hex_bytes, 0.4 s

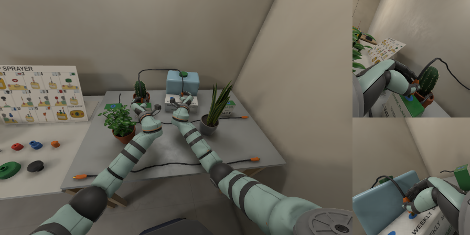R 66 409 578, -34 21 92, 89 -23 39, 9, tips 13 26 105, 21 49 106, 6 48 106. L -151 388 478, 7 20 98, 98 19 -11, 8, tips 14 -29 104, 20 -50 106, 4 -49 105. Base. Head -16 34. Camera 516, 5 73 69, 100 -6 0

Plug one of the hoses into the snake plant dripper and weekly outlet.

7BB7E8814800800800FFF8088377EC7F77E87F77F67E87F67B880A80F800800800FFF800800800800800800800800800800800800800800
